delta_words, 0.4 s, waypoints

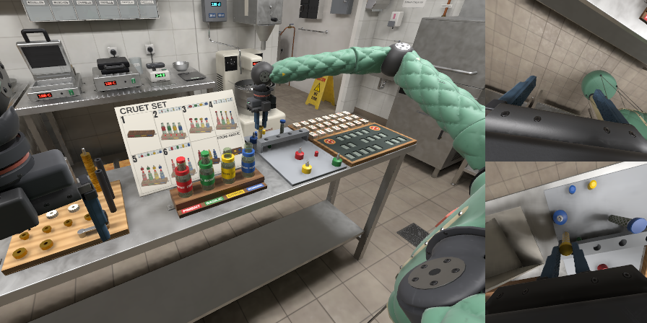R 75 438 956, 0 100 0, 89 0 46, 24. L -235 259 192, 0 100 0, 77 0 64, 110. Base. Camera 1402, 0 54 84, 100 0 0

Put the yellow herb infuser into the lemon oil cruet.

R left 7 up 72 near 14 tipaway 0 close 24 L right 0 tipaway 0 B500500500
